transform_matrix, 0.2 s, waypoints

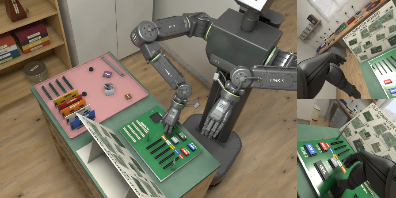R 461 -67 60, 0 0 -100, 100 8 0, 43, tips 13 11 104, 20 67 105, 5 67 105, -8 34 55, -18 33 51. L 514 113 331, 0 0 -100, -100 0 0, 81, tips 13 10 103, 18 -89 104, 3 -90 105, -11 -90 102, -24 -88 86. Base. Camera 1149 266 1202, -52 -36 -78, -61 79 4
right matrix: -0.081 0.997 -0.004 0.461 0.997 0.081 -0.004 -0.067 -0.003 -0.004 -1.000 0.060; gripper: 0.043; thumb: 0.013 0.011 0.104; index: 0.020 0.067 0.105; middle: 0.005 0.067 0.105; ring: -0.008 0.034 0.055; little: -0.018 0.033 0.051
left matrix: -0.001 -1.000 -0.002 0.514 -1.000 0.001 -0.002 0.113 0.002 0.002 -1.000 0.331; gripper: 0.081; thumb: 0.013 0.010 0.103; index: 0.018 -0.089 0.104; middle: 0.003 -0.090 0.105; ring: -0.011 -0.090 0.102; little: -0.024 -0.088 0.086
base: 0.000 0.000 0.000

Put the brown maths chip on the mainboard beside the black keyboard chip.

right matrix: -0.496 0.869 -0.008 0.445 0.869 0.496 0.003 -0.095 0.007 -0.006 -1.000 0.060; gripper: 0.041; thumb: 0.012 0.012 0.104; middle: 0.005 0.066 0.105; ring: -0.009 0.034 0.055
left matrix: 0.000 -1.000 -0.002 0.515 -1.000 0.000 0.000 0.112 0.000 0.002 -1.000 0.330
